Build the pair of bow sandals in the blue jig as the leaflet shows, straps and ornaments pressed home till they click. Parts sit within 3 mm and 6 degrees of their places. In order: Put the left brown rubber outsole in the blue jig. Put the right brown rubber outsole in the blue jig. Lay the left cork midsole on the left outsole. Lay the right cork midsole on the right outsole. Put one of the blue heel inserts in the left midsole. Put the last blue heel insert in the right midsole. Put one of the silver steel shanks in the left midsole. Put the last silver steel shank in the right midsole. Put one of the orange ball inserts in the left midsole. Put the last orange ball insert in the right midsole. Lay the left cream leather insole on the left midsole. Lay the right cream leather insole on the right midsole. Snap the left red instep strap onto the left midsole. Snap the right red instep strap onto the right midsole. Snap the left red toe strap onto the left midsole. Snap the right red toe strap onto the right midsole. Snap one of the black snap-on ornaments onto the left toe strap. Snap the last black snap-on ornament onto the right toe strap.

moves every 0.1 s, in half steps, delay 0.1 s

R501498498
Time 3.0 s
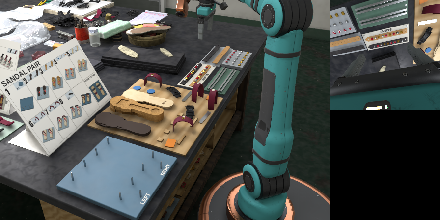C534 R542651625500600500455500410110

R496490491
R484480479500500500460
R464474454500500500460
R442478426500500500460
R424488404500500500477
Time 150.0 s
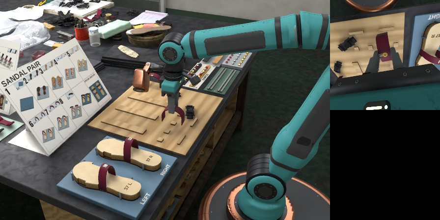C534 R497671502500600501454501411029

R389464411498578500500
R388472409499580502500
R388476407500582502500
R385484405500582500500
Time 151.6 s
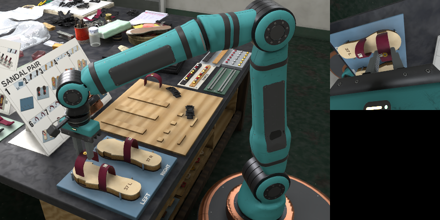C534 R433680451500600500412500547029

hold
hold
R504502499
R505506497500500498500
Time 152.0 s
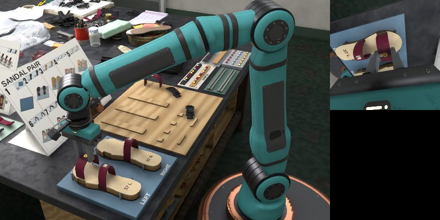C534 R433681451500600500412500547029

R505506497
R504506499
R504510501
R502518501
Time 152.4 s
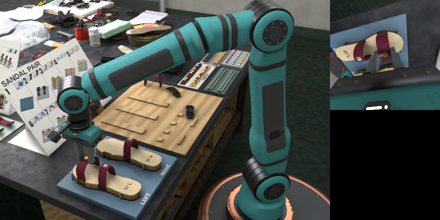C534 R433683451501600500412501547029

R502524501
R502526501
R502526501
R502524500
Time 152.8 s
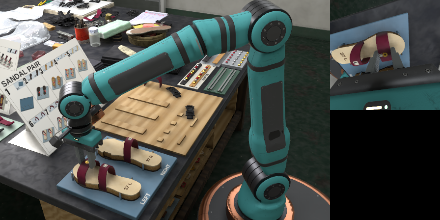C534 R433688451501600500412501547029

R502524500
R502532500
R502532501
R504524501
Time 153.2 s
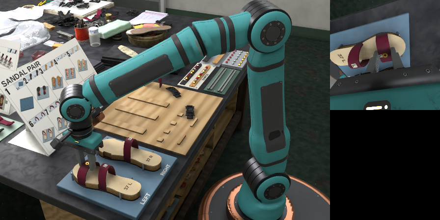C534 R433690451501600500411501546030

R504508501
R504494501
R504486501
R504480501
R504480499
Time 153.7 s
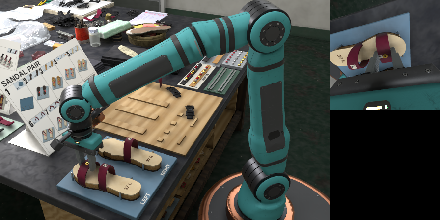C534 R433689451501600500412501547029

hold
R502492500
hold
R502494501500500498500
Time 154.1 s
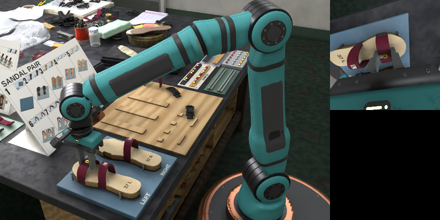C534 R433688451501600500412501547029

hold
hold
R502506500
R502516500500500500510
R502516500500500500508
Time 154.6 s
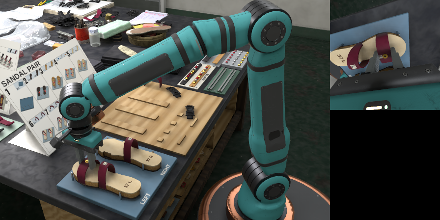C534 R433688451501600500412501547033

R502502501
R502474501
R503450505500498500509
R508440523500492500500
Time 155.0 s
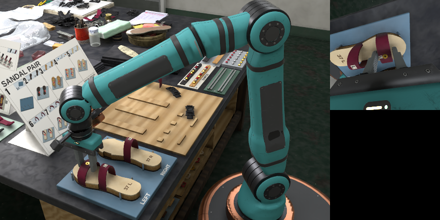C534 R433688451501600500411501547037

R516446548500484500500
R527458584500472500500
R538466610500464500500
R542472626500458500500
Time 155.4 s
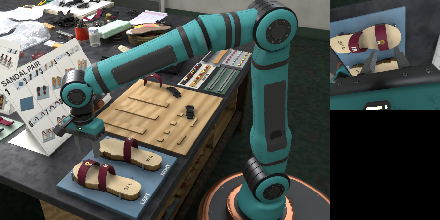C534 R436679461501600500406501535046

R543478631500458500500
R543482631500456500500
R544486633502456500500
R544486633502456500500
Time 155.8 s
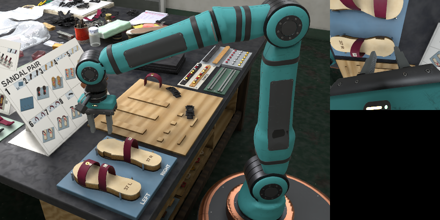C534 R444675484501600499400501509046

R544488633502456501500
R544490633502456501500
R544494633502456501500
R544496633502456500500
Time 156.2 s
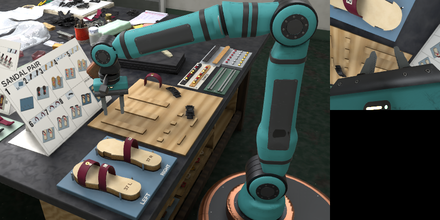C534 R451673508501600500402501481046

R544496633502456500500
R544496633502456500500
R542498634502456500500
R542500636502456500500
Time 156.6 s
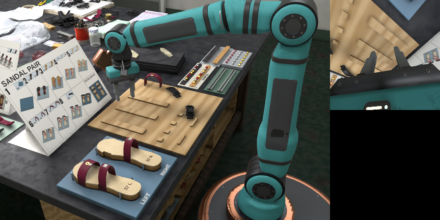C534 R459673532501600500411501454046

R544500633502456500500
R544502633502456500500
R544504633502456500500
R542506634502456500500
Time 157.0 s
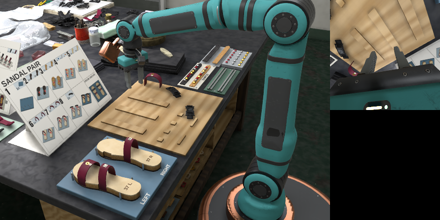C534 R467674557501600500427500432046

R542508634500456500500
R542512632500456500500
R541512630502456500500
R538516618502460500500
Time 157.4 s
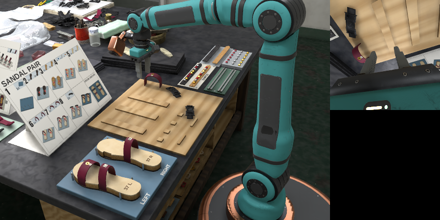C534 R475675581500600499449500414046

R535518605502466500500
R526522580502474500500
R520520557502480500500
R513518534
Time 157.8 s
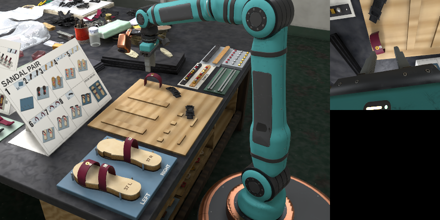C534 R480679599500600500467500405046

R506514517502494500500
R501508506
hold
R501498498500500500500
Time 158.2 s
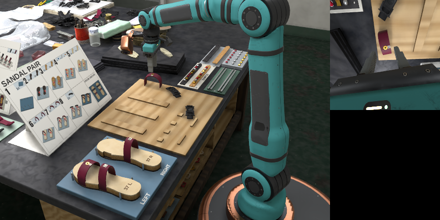C534 R481682602500600500471500404046

R501498498
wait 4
R499496496
hold
hold
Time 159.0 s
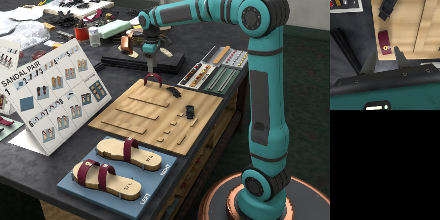C534 R481682602500600500471500404046

hold
R501508498
R501518498500500502500
R501526498
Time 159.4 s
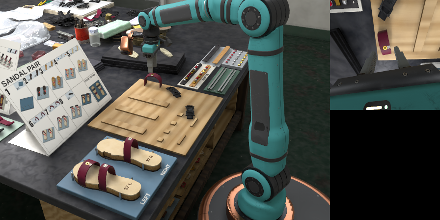C534 R481683602500600500471500404046

R501528498
R501528496
R500526498
R500518498
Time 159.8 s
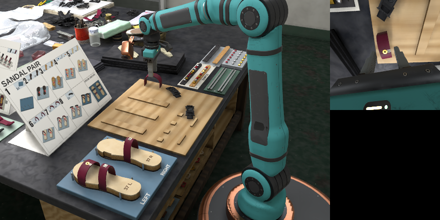C534 R481689602500600500471500404046

R500512498
hold
R501500498500500500460
R501498498500500500460
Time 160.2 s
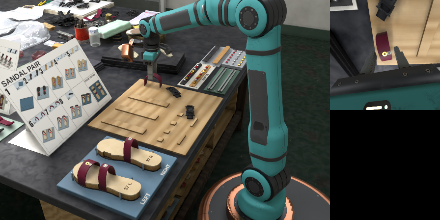C534 R481691602500600500471500404032

R501498498500500500468
hold
R501496498
R501484498
R500470494
R497454478500494500500
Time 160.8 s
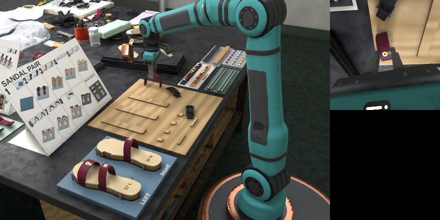C534 R481690602500600500471500404029

R488444453500484500500
R479444419500472500500
R472450388500464500500
R467460370500458500500
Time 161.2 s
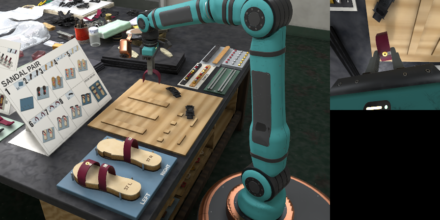C534 R479681592500600500483500402029

R465468362500456500500
R465476360498456500500
R465480360498454500500
R465486360498454500500
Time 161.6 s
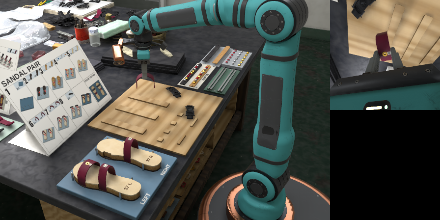C534 R472675568500600501510501401029

R465488360498454500500
R464490358498454500500
R464492358498454500500
R464494358498454500500
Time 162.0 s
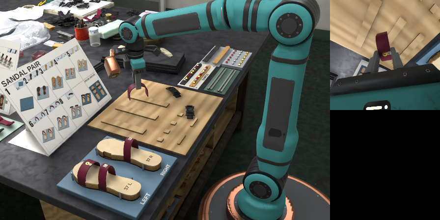C534 R465673543500600501539501408029

R465498360498454500500
R465500360498454500500
R463502361498454500500
R465506360498454500500
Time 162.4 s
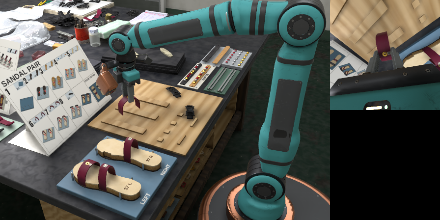C534 R459673517500600501563501423029

R465510362498454500500
R468514372498458500500
R471518386498464499500
R478522413498472499500
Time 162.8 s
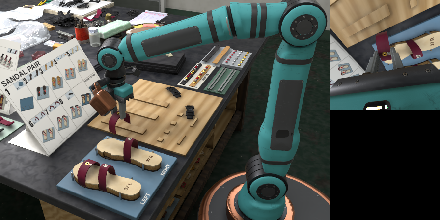C534 R452675493499600501582501443029

R484524436498478500500
R491520463
R495516481498494500500
R500510492
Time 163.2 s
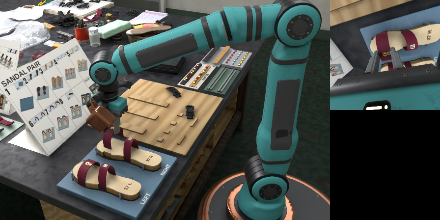C534 R449680482500600501589501453029

R501504498
hold
hold
hold
hold
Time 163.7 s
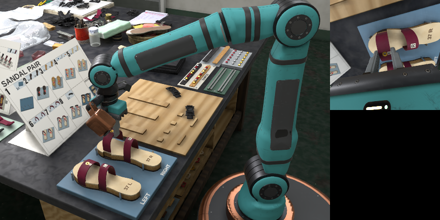C534 R449681482500600500589500454029

R503498503
hold
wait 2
R502502500500498500500
R502506500
